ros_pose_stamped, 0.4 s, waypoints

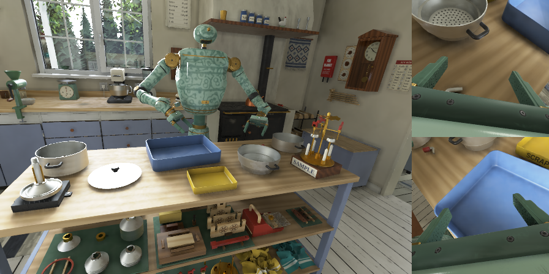R 457 -201 145, 46 65 -61, 83 -56 2, 110. L 499 235 119, 53 -59 -61, -76 -65 -3, 110. Base. Camera 1602 -435 529, -90 28 -35, 28 96 5
right_pose: {position: {x: 0.4573, y: -0.2007, z: 0.1453}, orientation: {x: -0.791, y: -0.423, z: -0.395, w: 0.200}}
right_gripper: {position: 0.1100}
left_pose: {position: {x: 0.4985, y: 0.2351, z: 0.1188}, orientation: {x: 0.812, y: -0.385, z: 0.404, w: 0.171}}
left_gripper: {position: 0.1100}
base: {forward: 0.0000, left: 0.0000, turn_left: 0.000}

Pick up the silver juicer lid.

right_pose: {position: {x: 0.4576, y: -0.2008, z: 0.1446}, orientation: {x: -0.789, y: -0.426, z: -0.392, w: 0.205}}
left_pose: {position: {x: 0.4980, y: 0.2349, z: 0.1185}, orientation: {x: 0.812, y: -0.385, z: 0.405, w: 0.171}}
base: {forward: 0.0023, left: -0.0119, turn_left: -0.002}
